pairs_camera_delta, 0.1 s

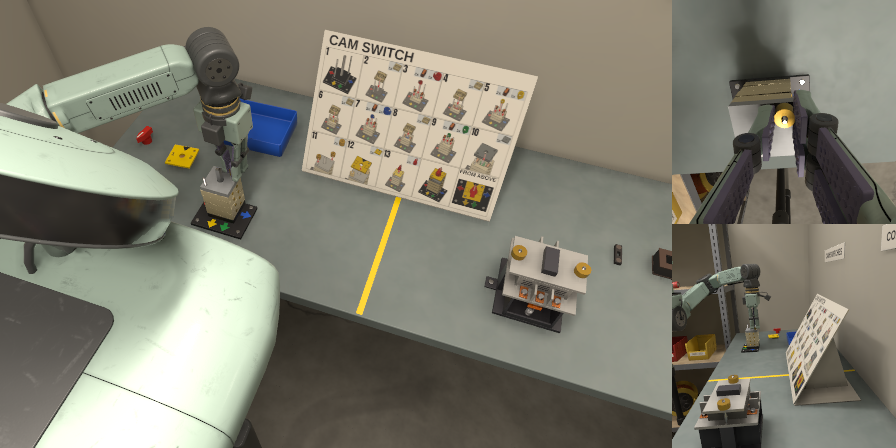R -198 -112 1017, -3 59 80, 92 33 -21, 15. Base. Camera 885, 2 -59 -80

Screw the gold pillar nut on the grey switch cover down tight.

position x=+0 y=+0 z=+0 rotation rx=-0.8 ry=+18.7 rz=+25.3 grip=-3 | base forward=+0 left=+0 turn_left=+0.0
